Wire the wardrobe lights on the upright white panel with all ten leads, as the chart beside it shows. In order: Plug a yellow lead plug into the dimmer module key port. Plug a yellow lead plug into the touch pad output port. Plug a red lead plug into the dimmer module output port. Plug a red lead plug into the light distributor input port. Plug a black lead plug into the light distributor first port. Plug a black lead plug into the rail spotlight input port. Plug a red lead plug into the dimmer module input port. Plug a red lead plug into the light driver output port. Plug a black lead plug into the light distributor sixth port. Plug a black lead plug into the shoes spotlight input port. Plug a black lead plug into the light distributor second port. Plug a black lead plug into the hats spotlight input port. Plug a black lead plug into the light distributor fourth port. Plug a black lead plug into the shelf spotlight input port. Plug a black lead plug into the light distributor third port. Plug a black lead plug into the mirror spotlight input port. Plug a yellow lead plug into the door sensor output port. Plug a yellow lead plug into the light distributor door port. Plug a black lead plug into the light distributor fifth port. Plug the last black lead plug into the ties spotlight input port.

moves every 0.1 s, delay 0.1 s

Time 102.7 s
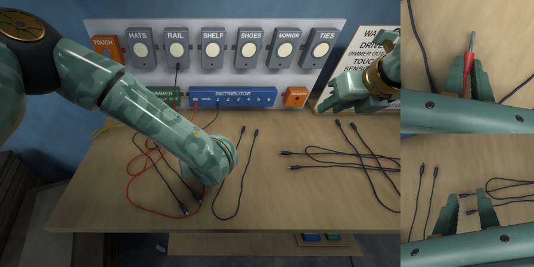C545 R579568335500587550600500500026e631523256 L498611322488587549597500524012e449520301 E500545

L471454507500501500500
L457459509500503501500
L446469510499503501500
L439479509499503501500
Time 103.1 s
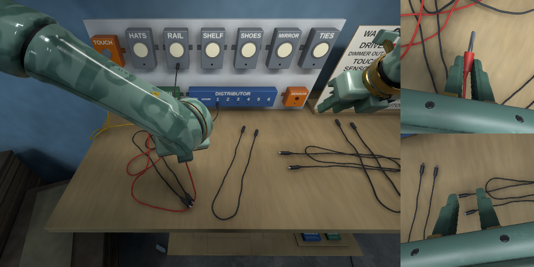C545 R579568335500587550600500500026e631523256 L485593326490586549598499521012e433507297 E500545

L436488508500504501500
L435493509500504501500
L435497512500504501500
L437500515500504500500e439529467
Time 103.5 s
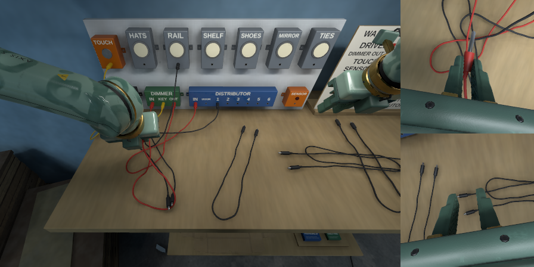C545 R579568335500587550600500500026e631523256 L459588330493587549599500515012e404507288 E500545

L440504522500503500500e447533468
L444507530500503501500
L452509539500504501500
L461510547500504501500
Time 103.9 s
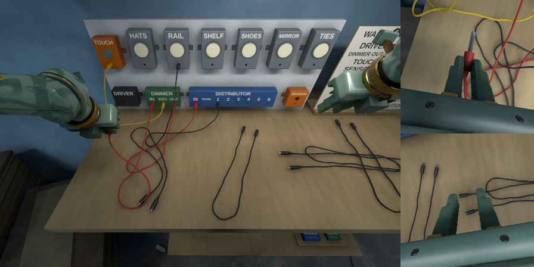C545 R579568335500587550600500500026e631523256 L435590341496587550600500510012e383519275 E500545

L471510554500504500500
L480510557501505500500
L489509552501505500500
L496508544501504500500e522509523
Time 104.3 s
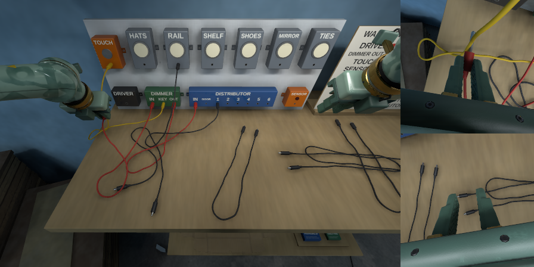C545 R579568335500587550600500500026e631523256 L423595364499587549600500503012e384525279 E500545

L500505531501503500500e519507519
L502502519e513504512
L503500509501501500500
hold
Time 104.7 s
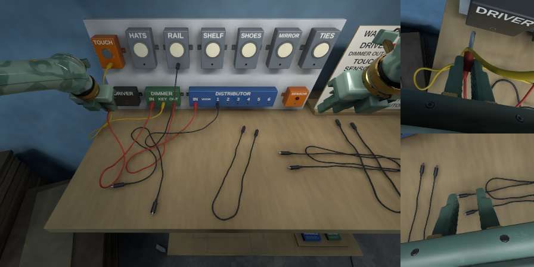C545 R579568335500587550600500500026e631523256 L422597375500587550600500500012e391528286 E500545

hold
hold
hold
hold
